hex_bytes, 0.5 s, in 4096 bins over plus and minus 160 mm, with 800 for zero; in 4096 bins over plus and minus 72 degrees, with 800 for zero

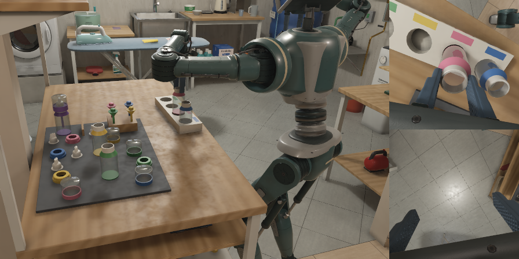R 500 289 1797, 0 100 0, -72 0 -69, 110. L -48 488 1387, -1 100 0, 55 1 -84, 37. Base. Camera 639, 2 44 90, 100 -3 0

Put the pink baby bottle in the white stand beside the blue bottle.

800800800800800800000802801939800800800BD5800800800
